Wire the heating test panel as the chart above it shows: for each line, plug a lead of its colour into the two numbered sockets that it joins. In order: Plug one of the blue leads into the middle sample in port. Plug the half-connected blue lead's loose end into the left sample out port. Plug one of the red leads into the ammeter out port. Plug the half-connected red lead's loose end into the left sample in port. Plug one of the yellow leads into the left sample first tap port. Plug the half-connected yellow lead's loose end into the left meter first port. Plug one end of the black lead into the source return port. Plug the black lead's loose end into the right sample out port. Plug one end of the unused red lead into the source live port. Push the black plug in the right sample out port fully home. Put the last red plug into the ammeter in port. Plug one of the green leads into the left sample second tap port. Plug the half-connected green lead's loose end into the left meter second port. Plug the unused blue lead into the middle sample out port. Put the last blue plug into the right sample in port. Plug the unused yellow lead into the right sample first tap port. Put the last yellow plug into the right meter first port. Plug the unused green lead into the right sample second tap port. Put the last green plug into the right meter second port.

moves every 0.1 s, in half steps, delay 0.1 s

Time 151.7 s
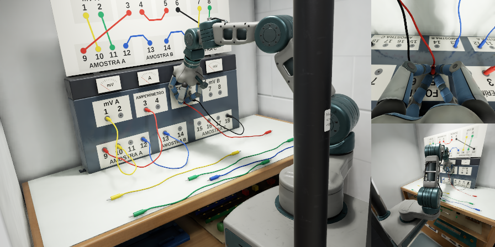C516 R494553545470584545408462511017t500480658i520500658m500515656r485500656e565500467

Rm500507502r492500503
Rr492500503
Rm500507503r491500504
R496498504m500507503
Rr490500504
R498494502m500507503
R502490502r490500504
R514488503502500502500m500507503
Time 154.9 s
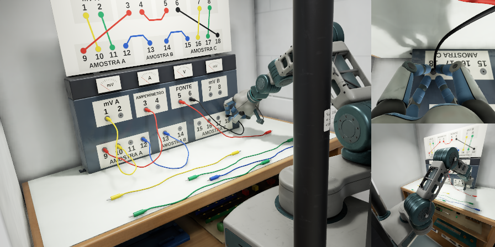C516 R545582572456557569419442497021t500480658i520500658m500520657r480500658e594508469

Rt500505500i495500500m500496500r506500500
hold
Rt500505500i495500500m500496500r506500500
R498500500t500505500i494500500m500496501r506500500
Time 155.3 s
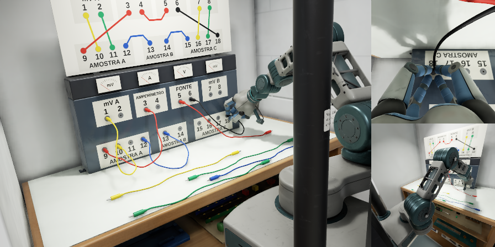C516 R545582572456557569419442497015t500484658i517500658m500517657r484500658e594508469

Rt500500499i494500499m500496500r506500499
Rt500500499i499500499m500495500r506500499
Rm500494500r506500500
hold
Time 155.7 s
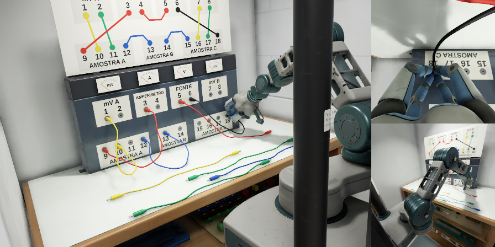C516 R545582572456557569419442497011t500484658i516500659m500513658r490500658e594508469

Rm500494499r506500500
Rm500492499r508500499
Rm500491498
Rm500490498r505500498
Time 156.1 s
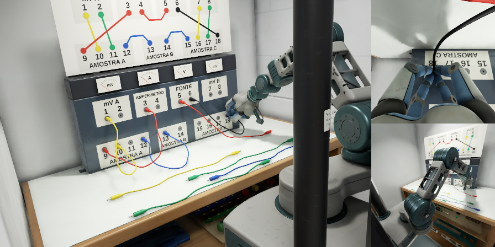C516 R545582572456557570419442497009t500484658i516500658m500512660r491500660e594508469

Rt500505498i492500496m500488493r513500493
Rt500514493i478500488m500474483r527500483
Rt500522487i467500478m500462471r539500471
Rt500521487i467500478m500462471r539500470
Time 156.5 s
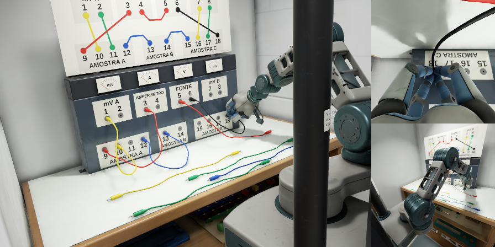C516 R545582573456557570419442497005t500486657i514500657m500510660r492500660e594508469

Rt500515491i475500484m500469479r532500477
hold
hold
R498500502
